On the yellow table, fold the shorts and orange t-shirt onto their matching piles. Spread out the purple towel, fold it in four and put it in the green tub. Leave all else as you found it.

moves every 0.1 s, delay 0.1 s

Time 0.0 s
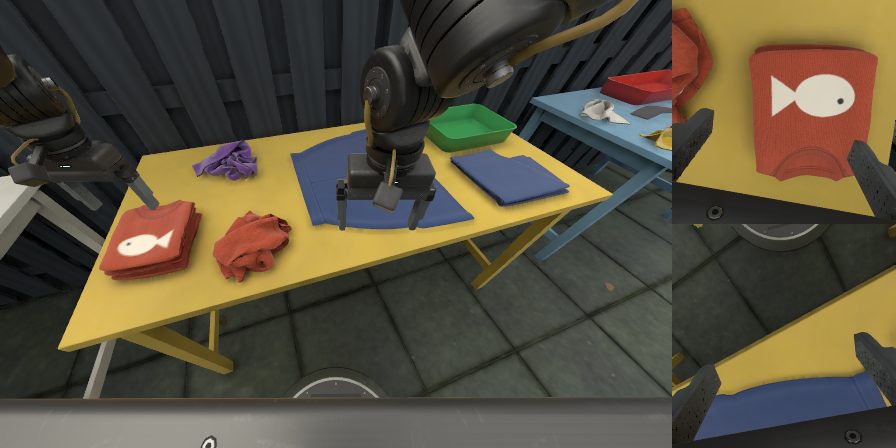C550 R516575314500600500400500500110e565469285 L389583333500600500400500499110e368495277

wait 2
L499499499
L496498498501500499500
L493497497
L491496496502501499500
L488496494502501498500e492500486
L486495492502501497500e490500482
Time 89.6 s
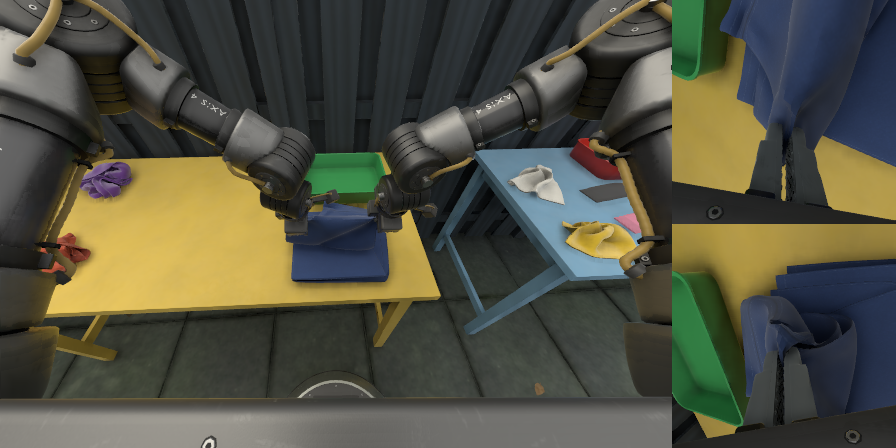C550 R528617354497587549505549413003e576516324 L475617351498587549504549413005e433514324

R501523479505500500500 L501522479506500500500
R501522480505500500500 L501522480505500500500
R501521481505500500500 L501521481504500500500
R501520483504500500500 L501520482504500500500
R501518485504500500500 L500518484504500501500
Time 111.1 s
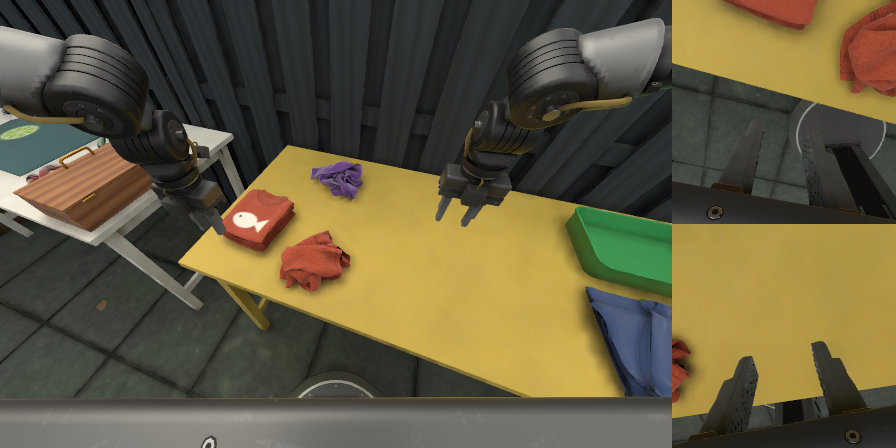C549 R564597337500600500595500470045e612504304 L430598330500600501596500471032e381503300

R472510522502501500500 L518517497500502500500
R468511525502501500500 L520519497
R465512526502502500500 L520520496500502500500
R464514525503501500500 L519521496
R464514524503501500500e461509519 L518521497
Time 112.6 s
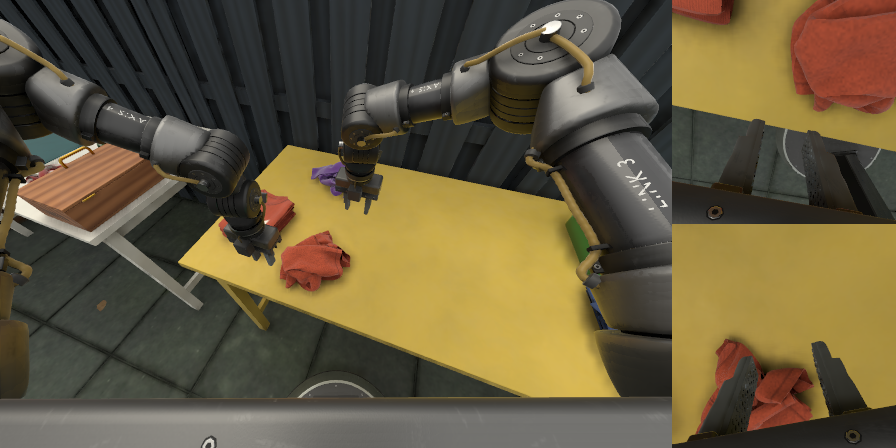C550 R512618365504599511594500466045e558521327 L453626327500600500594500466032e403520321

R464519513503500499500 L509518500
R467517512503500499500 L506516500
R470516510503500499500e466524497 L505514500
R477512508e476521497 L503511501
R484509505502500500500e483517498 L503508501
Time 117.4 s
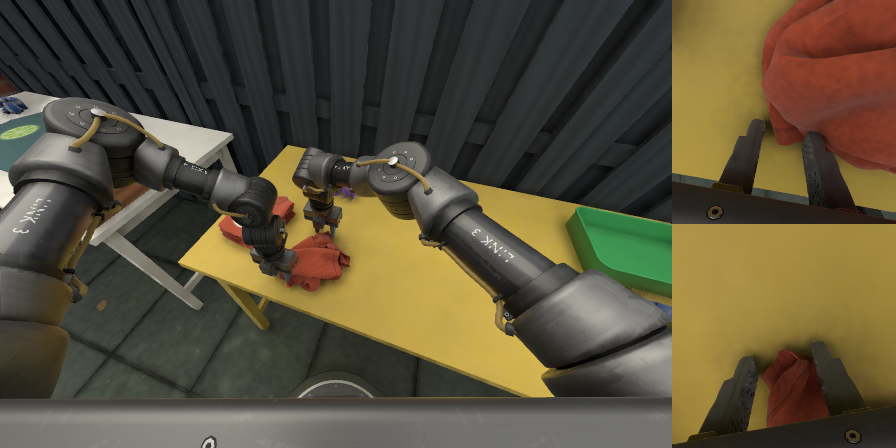C550 R489652370503600508594500466045e527559324 L458652329500600500594500466032e410545328

R501502500
R501502500
hold
hold
R500500500500500500490 L499501500500500500468
R500501500500500500490
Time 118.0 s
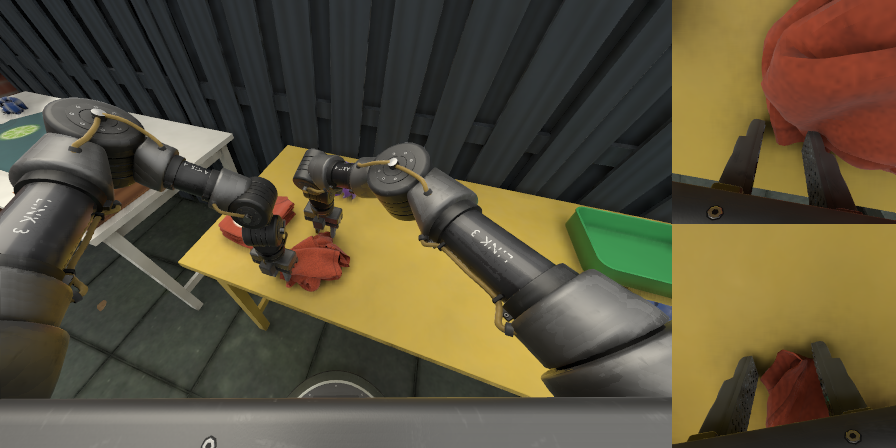C550 R489653371503600508594500466045e527560324 L458652329500600500594500466032e410545328

R500501500500500500490
R500502500500500500490 L500501500
R500501501500500500490
R500502501500500500490 L500502500
R499502500500500500490
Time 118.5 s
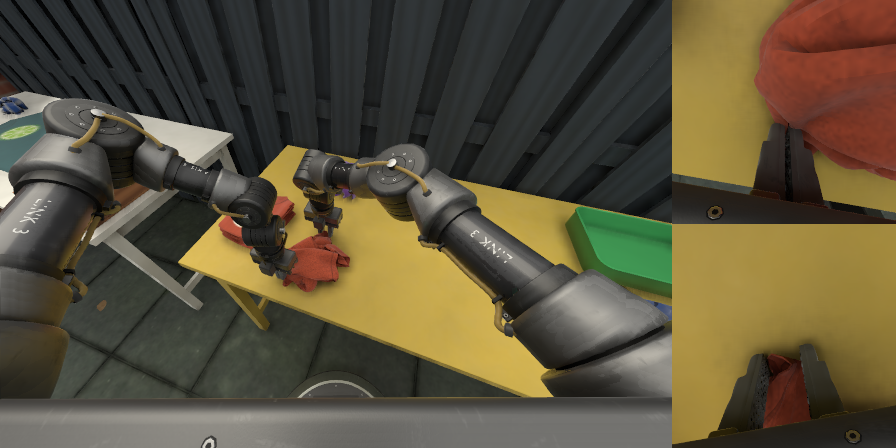C550 R489653371503600508594500466025e527560324 L458652329500600500594500466002e409545328

R499502500500500500490
R499502500500500500491
R500502500500499501492
hold
R500502500500500500495
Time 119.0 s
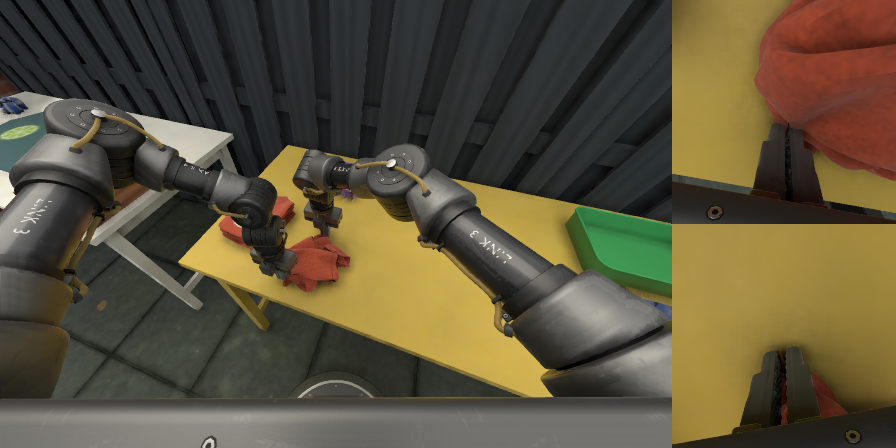C549 R489653371503600508594500467006e527560324 L458652329500600500594500466002e410545328

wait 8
R500503500
hold
R500502500
hold
hold
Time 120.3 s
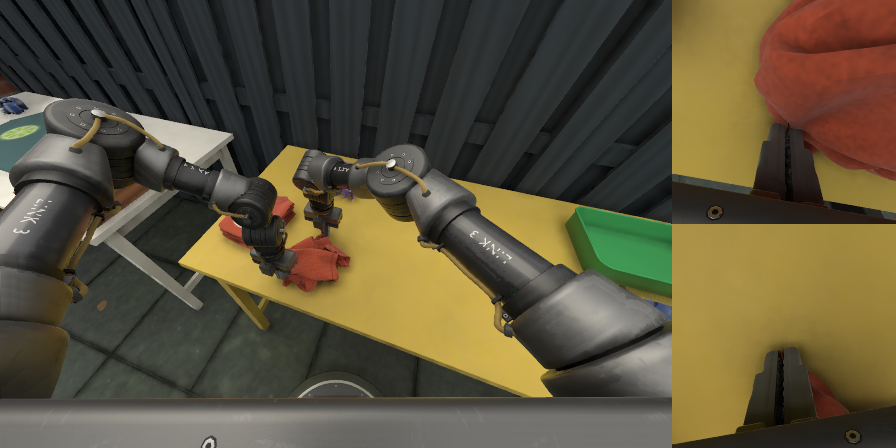C549 R489653371503600508594500466003e526560324 L458652329500600500594500466002e409545328

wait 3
R500497500 L500497500
R501491500 L500492500
R502483501 L501484499
R504475500 L502477499
R506469499 L503471499
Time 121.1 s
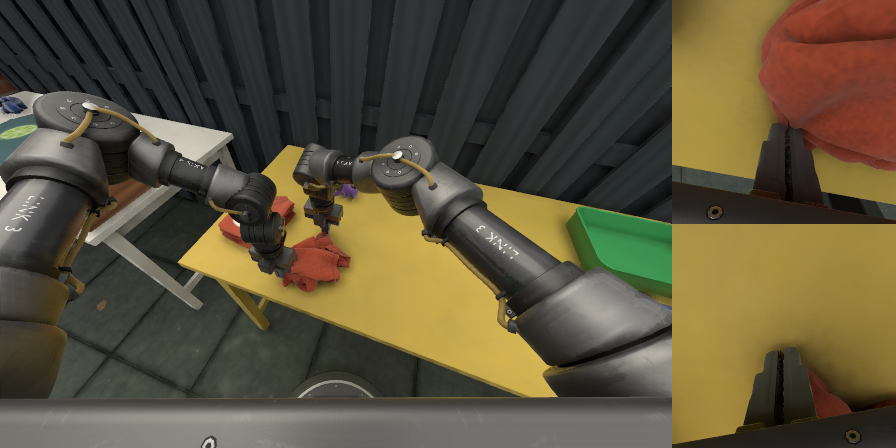C550 R490649371503600508594500466003e528557324 L458648328500600500594500466002e409543328

R508465499 L503467499
R509464500 L503466499
R511464500 L503465498
R514464500500502501500 L503465499499502500500e501470493
R517464499500504501500 L504465499499504501500
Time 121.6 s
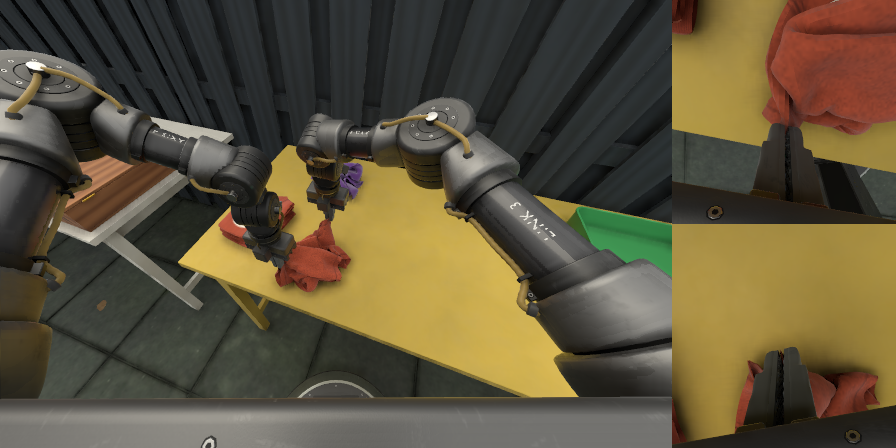C550 R494632371503600508594500466003e536545327 L460632328500600500594500466002e408531326

R520465499500506501500 L506465500499506501500
R523466499499507501500e523469500 L506466500500507500500
R524467498499508501500e524467498 L504467501500508500500
R524467497500509500500e524467496 L503467501500508500500
R523468494500509500500e524470495 L502468501499508500500
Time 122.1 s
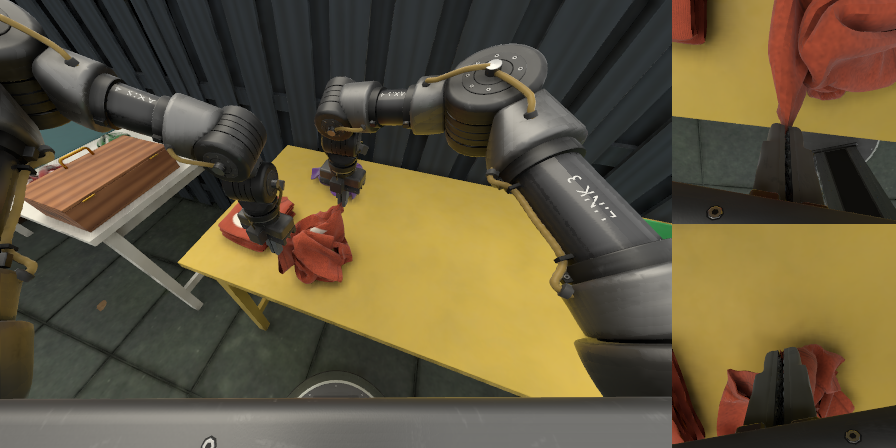C550 R504615370502600508590502456003e548530328 L462615328500600500590500456002e409517321

R523469493500508501500e525471494 L502469502500508500500
R524470492500508501500e525470492 L502470503501508500500
R525470491500508501500e525471491 L502470503501508500500
R525471491500508500500 L501471503501508500500
R526471491500508501500 L501471504502509499500
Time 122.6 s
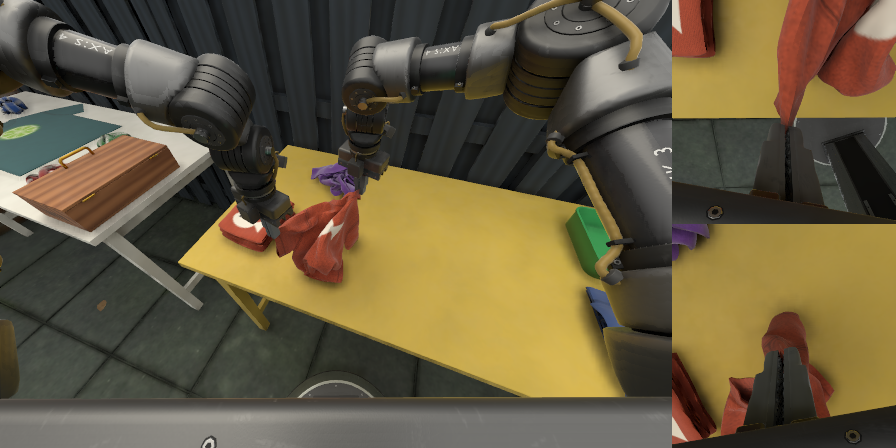C550 R516600367502600509583503444003e560516325 L463600330500600501583500444002e408506316

R526473490500509501500e525476488 L501473504503509499500
R526474491499509501500e523474485 L502475504504508499500
R524477491499508500500 L502478503503507500500
R521481492500506500500 L501481503503507500500
R517486494500505500500 L501486503502505500500
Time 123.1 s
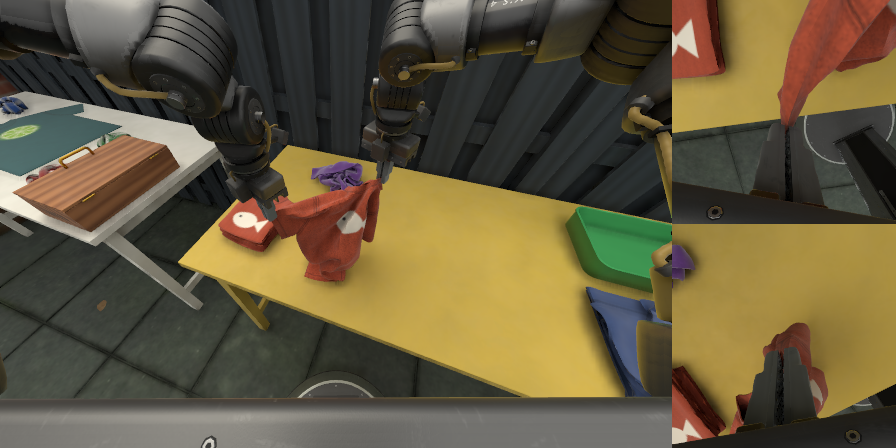C550 R528588362502600508574504433003e573504319 L463588332502600506574503433002e406498311

R512491496500504500500 L501490503502504499500
R506495498
L500498501
hold
hold
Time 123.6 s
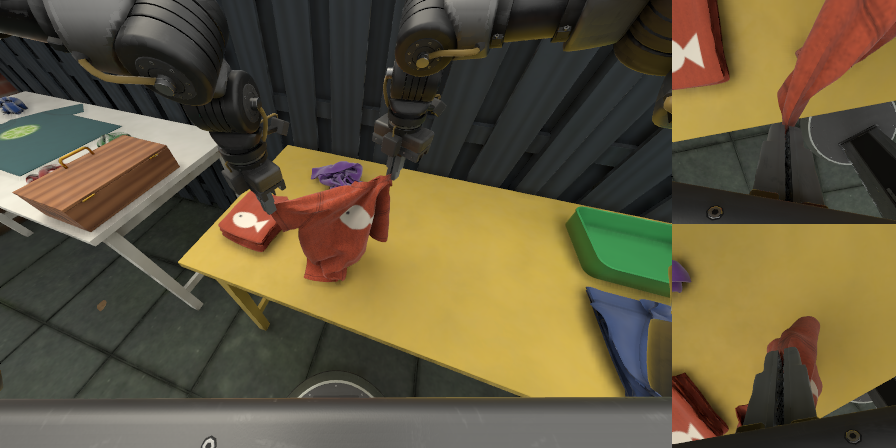C550 R532584361503600508571504430003e578502317 L464584332503600508571504430002e405496308

hold
hold
hold
hold
hold
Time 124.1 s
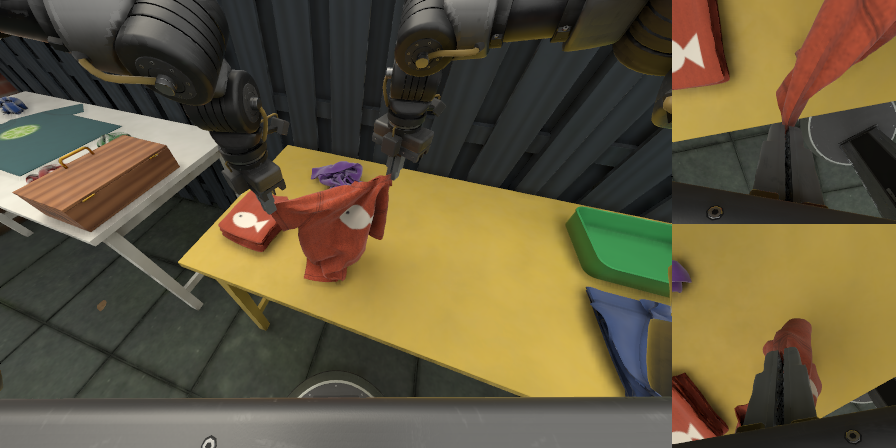C550 R532584361503600508571504430003e577502317 L464584333503600508571504430002e405496308

hold
hold
hold
hold
hold
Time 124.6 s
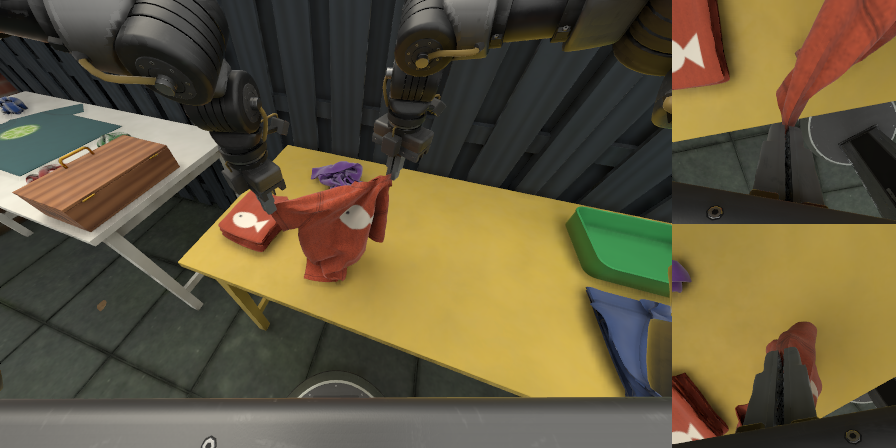C550 R532584361503600508571504430003e577502317 L464584333503600508571504430002e405496308

hold
hold
hold
hold
hold
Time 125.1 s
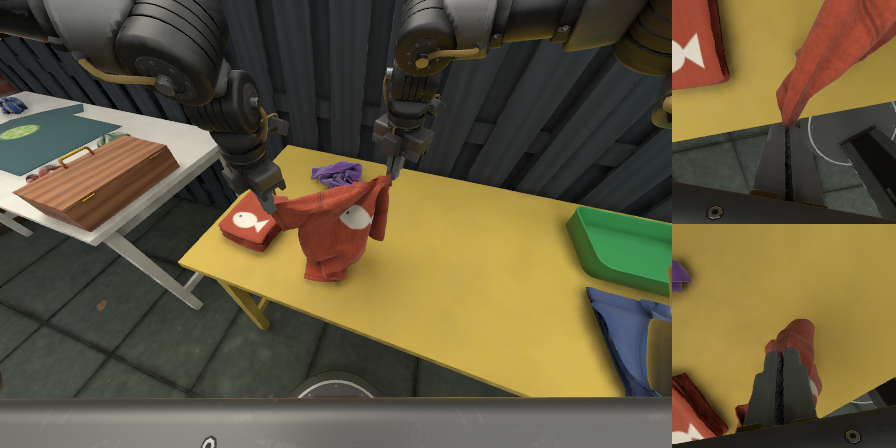C550 R532584361503600508571504430003e577502317 L464584332503600508571504430002e405496308

hold
hold
hold
hold
hold
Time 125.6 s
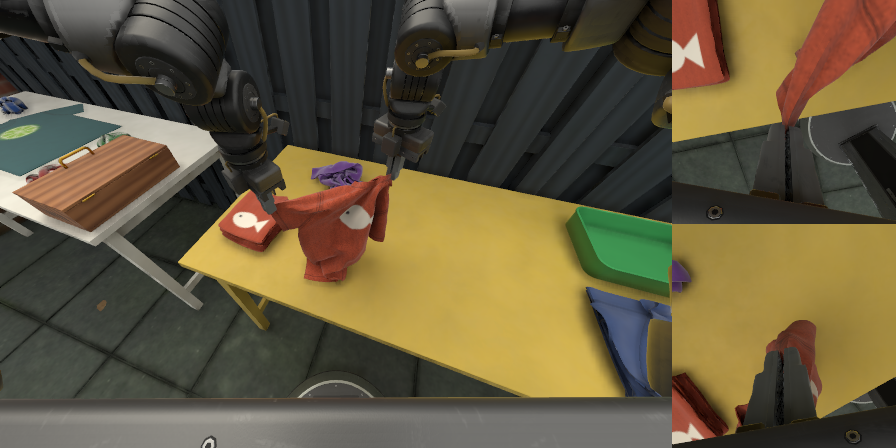C550 R532584361503600508571504430003e577502317 L464584332503600508571504430002e405496308

hold
hold
hold
hold
hold
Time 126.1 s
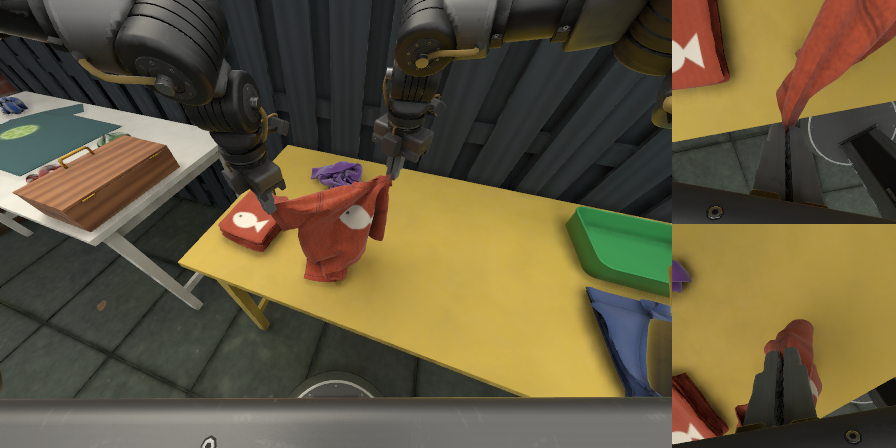C550 R532584361503600508571504430003e577502317 L464584332503600508571504430002e405496308

hold
hold
hold
hold
hold
hold
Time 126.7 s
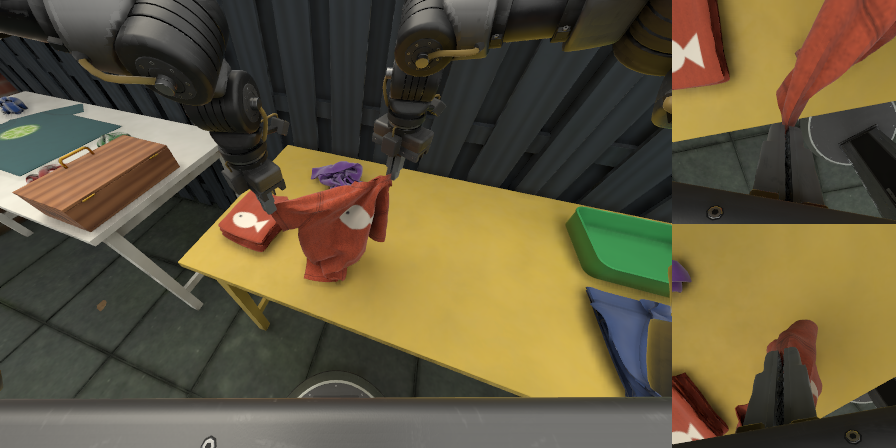C550 R532584361503600508571504430003e577502317 L464584332503600508571504430002e405496308

hold
hold
hold
hold
hold
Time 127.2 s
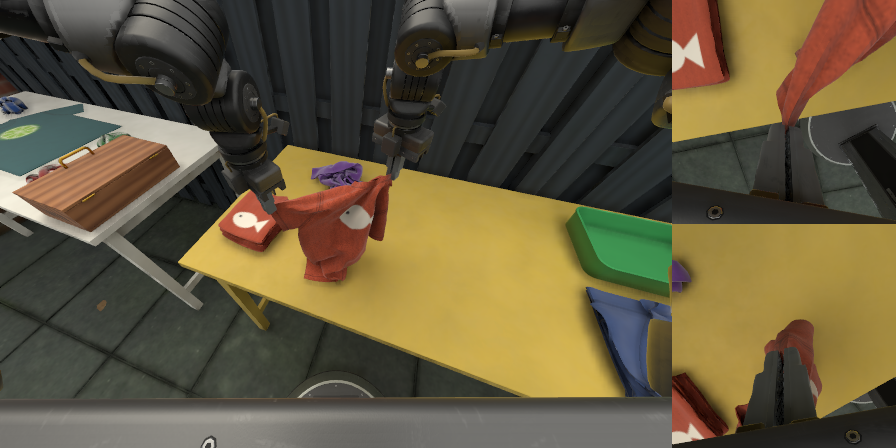C550 R532584361503600508571504430003e577502317 L464584332503600508571504430002e405496308

hold
B500500498
B500500488
B500500472
R503500500 B500500455
B500500443
R504500499 L503499500 B500500435
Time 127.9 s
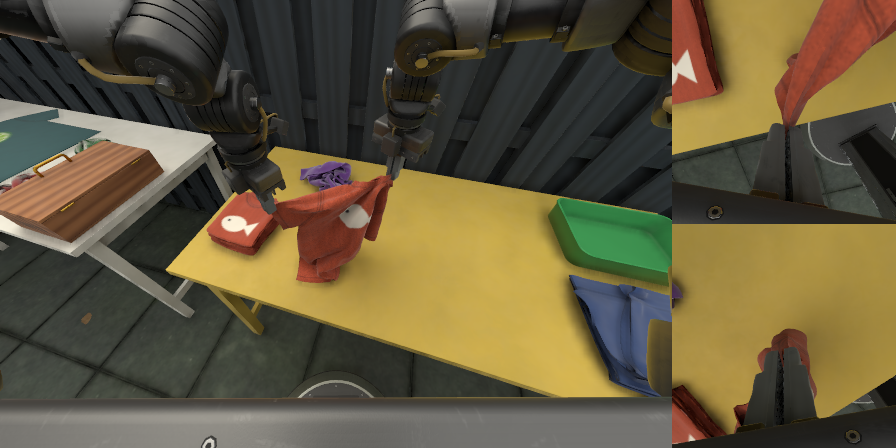C550 R533584361503600508571503430003e578502317 L464584333503600508571503430002e406496308

B500500433
R500499499 B500500438
L500500499 B500500448
L499500499 B500500462
B500500478
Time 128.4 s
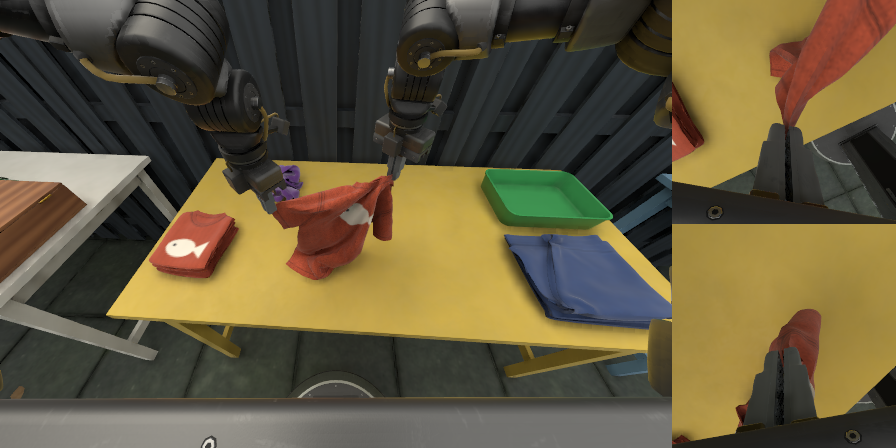C550 R533584361502600508571504430003e578502317 L464584333502600508571504430002e405496308

R498500500 L498500500
R497499500 L497500500
R497499500
L499500499
hold
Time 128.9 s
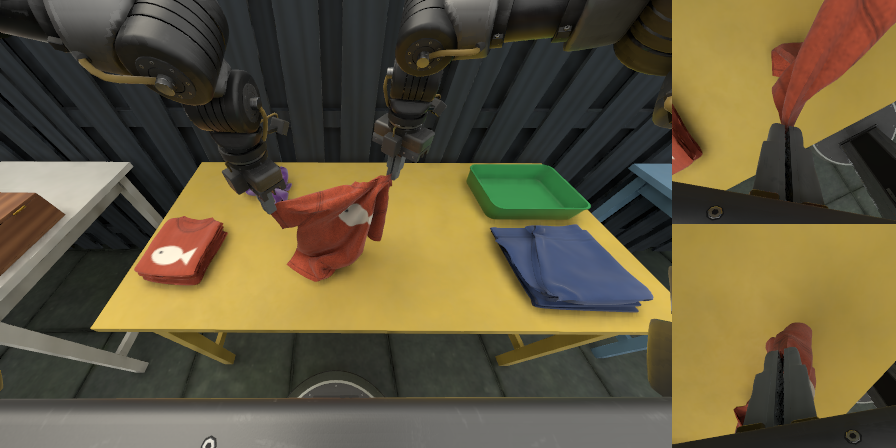C550 R533584361503600508571504430003e578502317 L464584333503600508571503430002e406496308

hold
hold
hold
hold
hold
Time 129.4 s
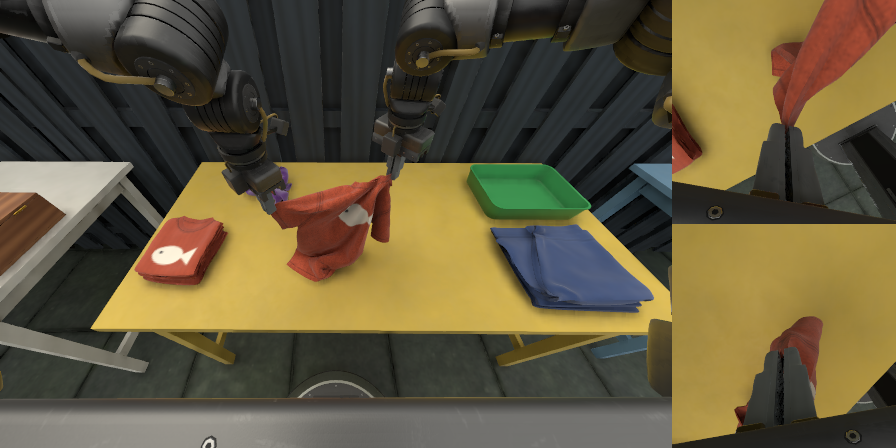C550 R532584361503600508571504430003e578502317 L464584332503600508571504430002e405496308

hold
hold
hold
hold
hold
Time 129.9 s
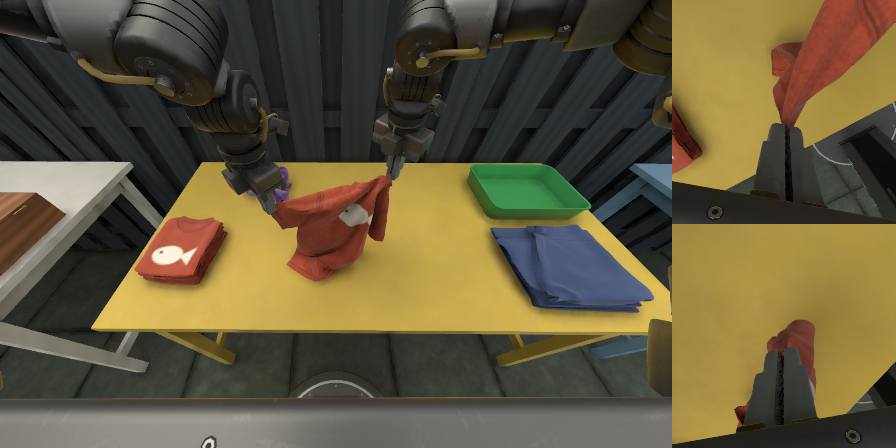C550 R532584361503600508571504430003e578502317 L464584332503600508571504430002e405496308

hold
hold
hold
hold
hold
